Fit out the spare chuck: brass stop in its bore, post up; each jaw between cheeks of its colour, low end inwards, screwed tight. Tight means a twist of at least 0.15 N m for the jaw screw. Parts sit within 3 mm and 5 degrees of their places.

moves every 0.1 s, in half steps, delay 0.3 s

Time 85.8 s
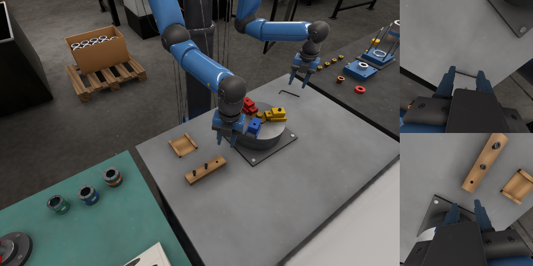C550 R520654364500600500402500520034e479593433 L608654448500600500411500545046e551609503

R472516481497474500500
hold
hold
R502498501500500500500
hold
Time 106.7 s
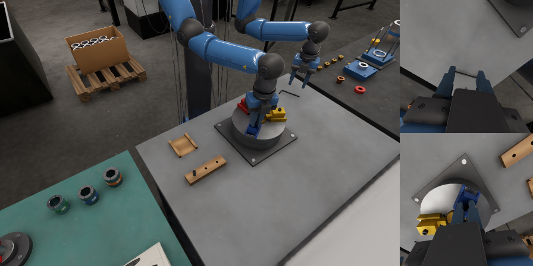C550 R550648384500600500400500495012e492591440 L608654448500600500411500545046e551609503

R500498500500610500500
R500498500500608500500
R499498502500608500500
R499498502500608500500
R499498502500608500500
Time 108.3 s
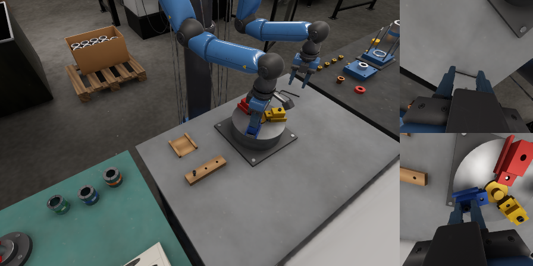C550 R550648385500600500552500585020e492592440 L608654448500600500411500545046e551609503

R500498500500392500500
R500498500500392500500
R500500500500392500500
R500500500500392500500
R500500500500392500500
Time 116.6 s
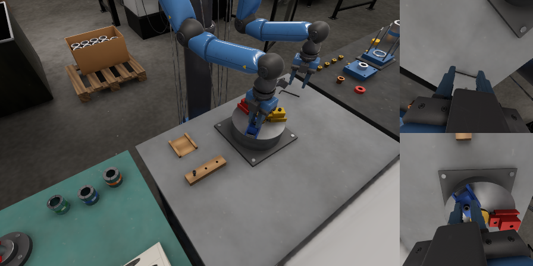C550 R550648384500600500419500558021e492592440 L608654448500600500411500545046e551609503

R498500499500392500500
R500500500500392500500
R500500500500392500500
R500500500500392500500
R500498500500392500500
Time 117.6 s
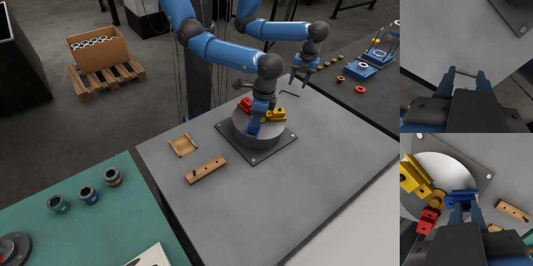C550 R550648384500600500479500402021e492591440 L608654448500600500411500545046e551609503

R500500500500392500500
R500498500498392499500
R500498500498392499500
R500500500500392500500
R499500502500392500500
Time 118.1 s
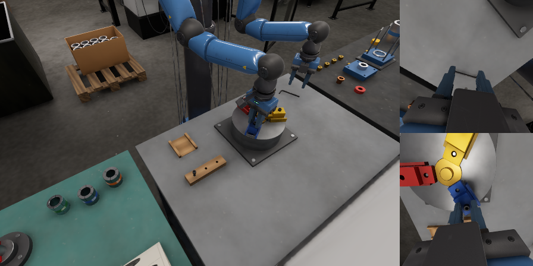C550 R550648384500600500581500441021e492591440 L608654448500600500411500545046e551609503

R500500500500392500500
R500500500500398500500
R500500500500438500500
R499500502500480500500
hold
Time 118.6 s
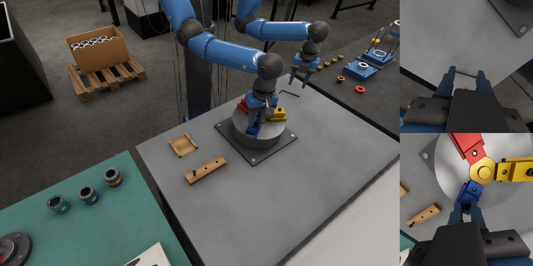C550 R550648384500600500592500539021e492591440 L608654448500600500411500545046e551609503

R500498500500500500480
hold
hold
hold
hold
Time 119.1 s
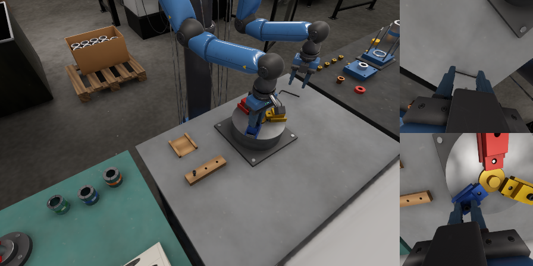C550 R550648384500600500583500555021e492591440 L608654448500600500411500545046e551609503

hold
R498500499500508500500
R500500500500546500500
R500500500500588500500
R498500499500604500500
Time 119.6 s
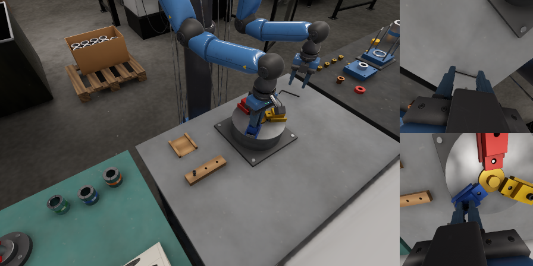C550 R550648384500600500584500554012e492591440 L608654448500600500411500545046e551609503

R498500499499608502500
R498500499499608502500
R498500499500608500500
R498500499500608500500
R498500499500608500500
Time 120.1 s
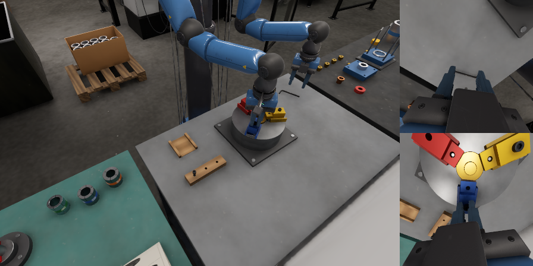C550 R550648384500600500596500472012e492591440 L608654448500600500411500545046e551609503

R497500500500608500500
R497500500500608500500
R497500500500608500500
R497500500500608500500
R497500500500610500500
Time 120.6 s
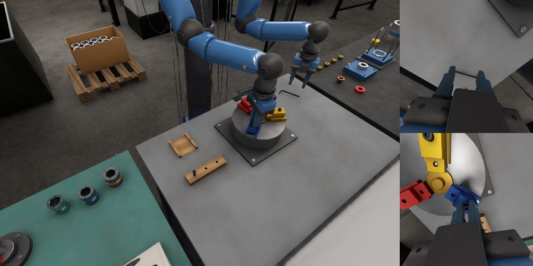C550 R550648384500600500524500403012e492592440 L608654448500600500411500545046e551609503

R497500500500610500500
R497498500500608500500
R497498500502608501500
R499498502502608501500
R499498502500608500500
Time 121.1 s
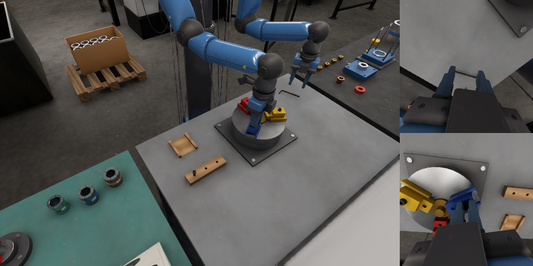C550 R550648384500600500421500438012e492592440 L608654448500600500411500545046e551609503

R499498502500608500500
R499498502500608500500
R499498502500608500500
R499498502500608500500
R499498502500608500500
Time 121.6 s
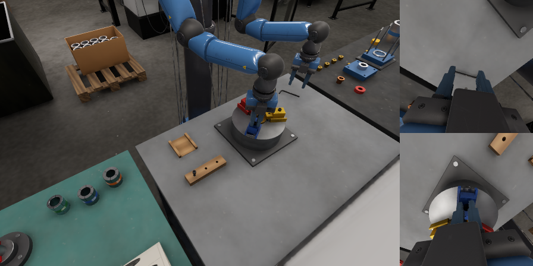C550 R550648384500600500404500527012e492591440 L608654448500600500411500545046e551609503

R499498502500608500500
R499498502500610500500
R499498502500610500500
R500498500500608500500
R500498500500602500510
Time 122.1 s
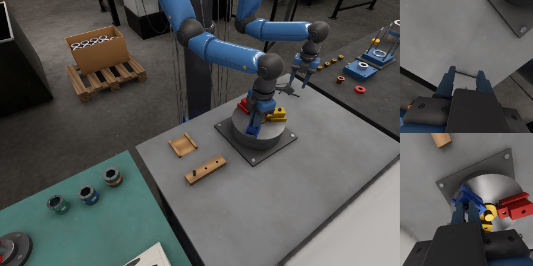C550 R550648384500600500474500597012e492592440 L608654448500600500411500545046e551609503

R500498500500564500508
R500498500500522500500
hold
hold
hold
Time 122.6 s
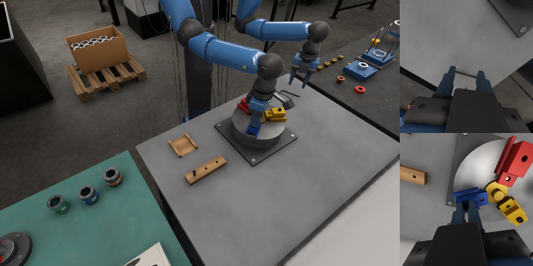C550 R550648384500600500551500586019e492592440 L608654448500600500411500545046e551609503

hold
hold
R492482497500484500514
R481468488500466500500
R464476475500448500500
R447492464500432500500
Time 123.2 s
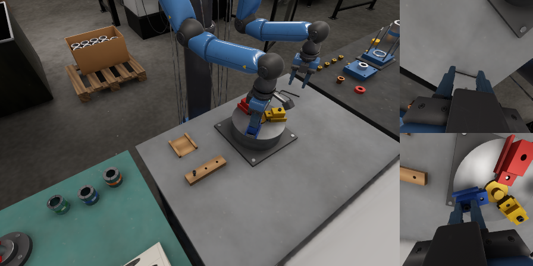C550 R550648384500600500550500587020e492592440 L608654448500600500411500545046e551609503

R437506457500426500500
R436516456500424500500
R437522457499424502500
R437524457499424502500
R439524458500424500500
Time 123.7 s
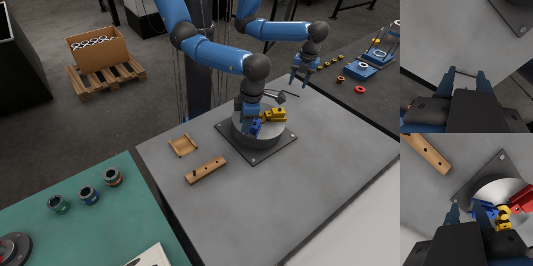C550 R537645376501600500494500600034e487593438 L608654448500600500411500545046e551609503

R439526458500424500500
R439526458500424500500
R437526457500424500500
R437526457499424502500
R439526458499424502500
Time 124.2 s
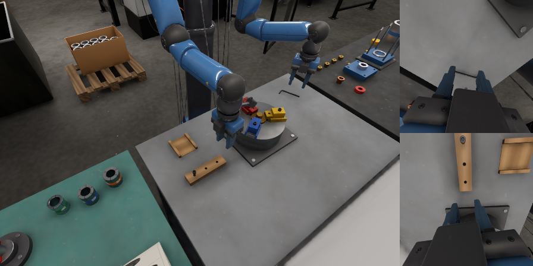C550 R518652363500600500424500565034e478593432 L608654448500600500411500545046e551609503

R439526458500424500500
R441526459500426500500
R450522464500436500500
R459516471500448500500
R477508484497470500500
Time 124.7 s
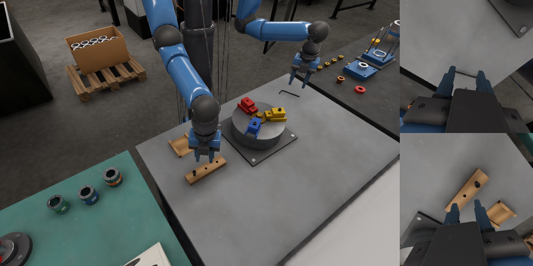C550 R502659352500600501400500505034e474591427 L608654448500600500411500545046e551609503

R492502497
hold
hold
hold
hold
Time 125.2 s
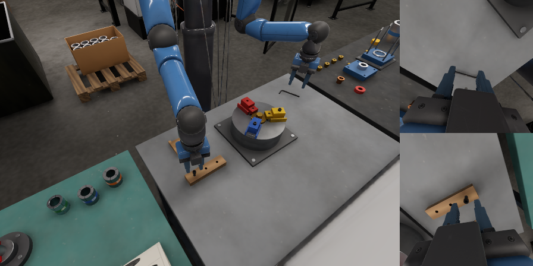C550 R495663347500600500404500474034e471588422 L608654448500600500411500545046e551609503

R500520500
R500538500
R500538503
R500528500500500500500
R500516500
